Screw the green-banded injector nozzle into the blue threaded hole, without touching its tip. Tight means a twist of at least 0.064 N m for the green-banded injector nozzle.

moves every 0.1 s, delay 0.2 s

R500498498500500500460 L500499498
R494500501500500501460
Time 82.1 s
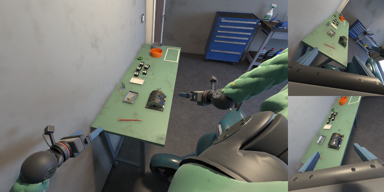C544 R564630394466557575594523525110e653496333 L443631337533543584589457486110e384672191

R485503505500501501460
R476506511500501502460
R468508517499501502460
R460510521498501502474
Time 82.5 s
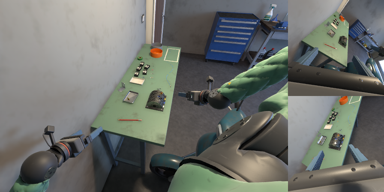C544 R560632396466557575594524524070e653499336 L443631338533543584589458486110e384672191

R457511522497501502500
R456510524497500501500
R456510524497499500500
R457511524496498499500
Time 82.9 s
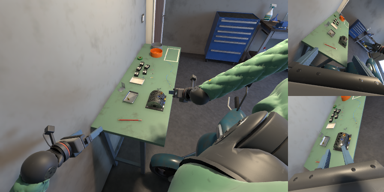C544 R542637406465559573593528522036e654517347 L443631337533543584589458486110e384672191

R458511525496498499500
R458511525495498498500
R460512524495497497500
R459514525494496497500
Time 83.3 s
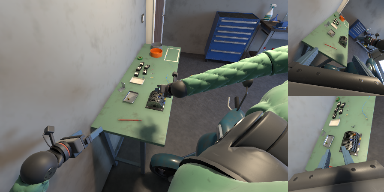C544 R524643418465564568593528523036e653546355 L443631337533543584589458486110e384672191

R459514526494496496500e471582513
R459514526493496495500e463570517
R458516525492495494500
R460518524492495493500
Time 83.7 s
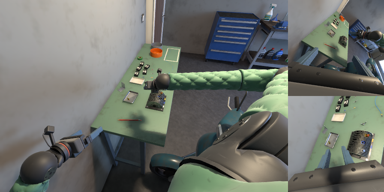C544 R508649428465571561594525525036e645582360 L443631337533543584590458486110e384672191

R461519524491494493500
R463521523489493492500
R464522523488493490500
R469523520488493489500
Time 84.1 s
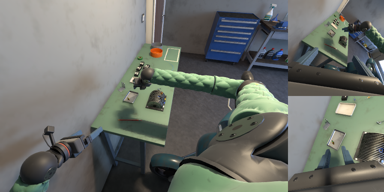C544 R488659442469584545593519531036e626605369 L443631337533543584590458486110e385672190

R472524516487492488500
R477523512487492488500
R481523509486492488500 L500498498
R487523506486493489500
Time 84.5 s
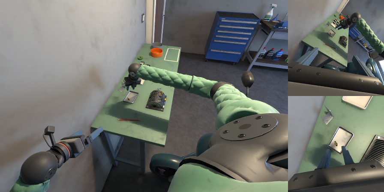C544 R477669449478594527592511538036e602615378 L444631337533543584590458486110e385672190

R492522503487493489500
R495521501488493488500
R498518499489494489500
R500514497491496491500
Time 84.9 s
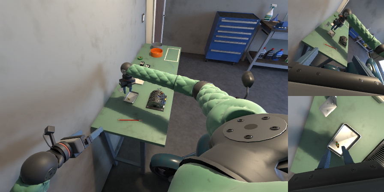C544 R470681453495600501588504548036e582619384 L444631336533543584590458486110e386672190

R501510497493497494500
R501506497496498496500
hold
hold
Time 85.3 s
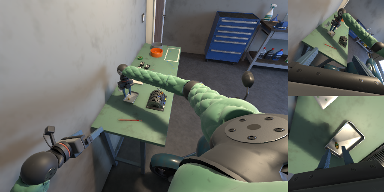C544 R470688452507599488585501553036e570620386 L444631336533543584589457486110e386673190

hold
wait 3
R500497498
R500496497
hold
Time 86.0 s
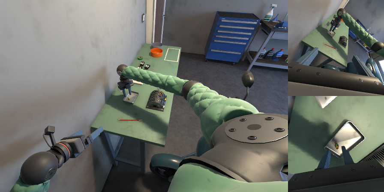C544 R470689452509599487584500553036e569620387 L444631336533543584589457486110e386672190

hold
R500498499
R500499499500500500487
R500502500
R500506501
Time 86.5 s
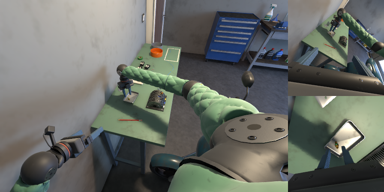C544 R470688452508599487585500553036e569620387 L444631336533543584589458486110e386672190

R500511501
R501514501
R501513500
R500511499
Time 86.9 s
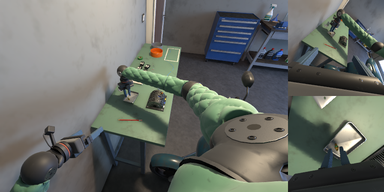C544 R470692453508599487585500553023e568621386 L444631336533543584589457486110e386672190

R500508498
R500504497
R501501498
hold
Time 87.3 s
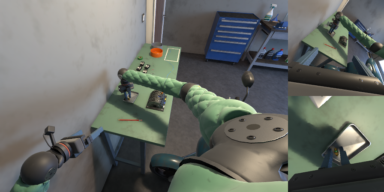C544 R471697453509599487585500553023e567622385 L444631336533543584589457486110e386672190

hold
hold
R500498499500500500477
hold
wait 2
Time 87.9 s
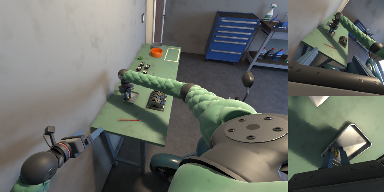C544 R471698453508599487584500553023e567623385 L444631336533543584589457486110e386672190

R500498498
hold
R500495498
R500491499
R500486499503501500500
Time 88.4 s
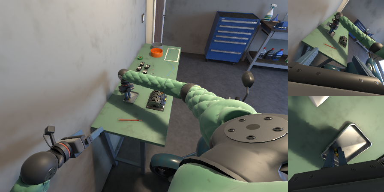C544 R471698453508599487584500553014e567623385 L444631336533543584589457486110e386672190

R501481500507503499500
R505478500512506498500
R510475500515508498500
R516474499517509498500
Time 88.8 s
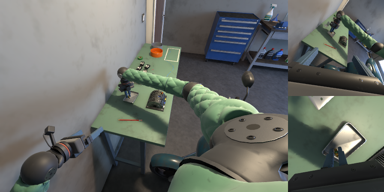C544 R471692453509599494586495550015e570621386 L444631336533543584589457486110e386672190

R520476498518509499500
R523478497518508500500
R527479497517507501500
R530481496517507502500
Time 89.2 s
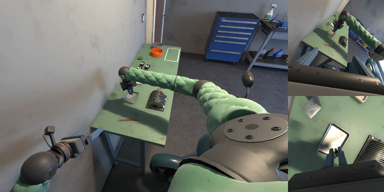C544 R479682453512597519592482535014e582617385 L444631336533543584589457486110e386672190

R533483496518507503500
R534485494518507503500
R535487494518506504500
R536489494518505505500
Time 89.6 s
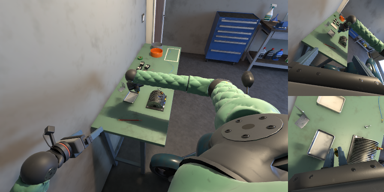C544 R490675452512591540595478522014e600612381 L444631337533543584589457486110e385672190

R536490494517505506500
R536492493517504506500
R535494493517504507500
R533495494517503508500
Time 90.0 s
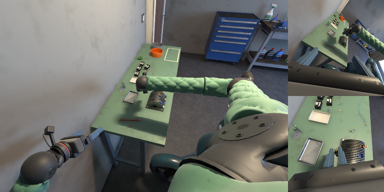C544 R508670450510576565598482506014e618606374 L444631337533543584589457486110e385672190

R531497494517503508500
R529498494517502509500
R527499494517502510500
R524501495517501510500
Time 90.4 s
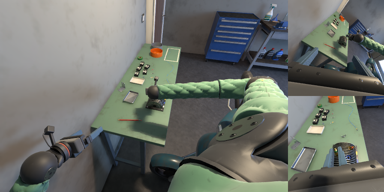C544 R522669448505558582600494498014e632598367 L443631337533543584589457486110e385672191

R521503495517501510500
R518503496517500511500
R513505497516500511500
R509506497516500511500
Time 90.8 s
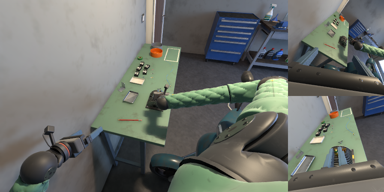C544 R532671446499536593599511497014e640594361 L443631337533543584589457486110e384672191

R505506498515499511500
R502505499512499509500
R500504498509499507500
R498502498506500505500
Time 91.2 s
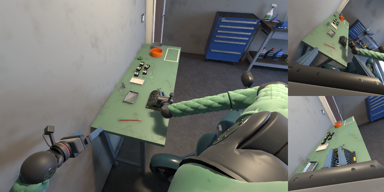C544 R536674446494513599596527502014e641599358 L443631337533543584589457486110e384672191

hold
hold
hold
hold
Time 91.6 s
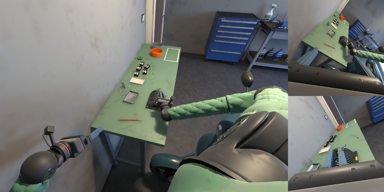C544 R536675446493506600594533504014e640604356 L443631337533543584589457486110e384672191

R498499498501498500500
R497501497502496500500
R496503497503496500500
R496504497502497500500
R497503498501498500500
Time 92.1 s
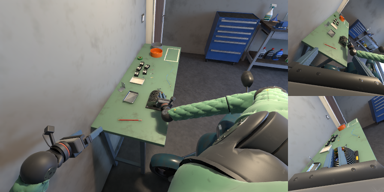C544 R535676445491504599594533508014e640604356 L443631337533543584589457486110e384672191

R498502499501499500500
R499501499
R499501498
R499501499
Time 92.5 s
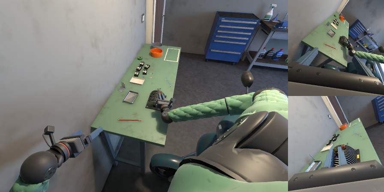C544 R534678445487502599594532511014e639606356 L443631337533543584589457486110e384672191

R499501499
R499501499
R499501499
R499500499499503500500
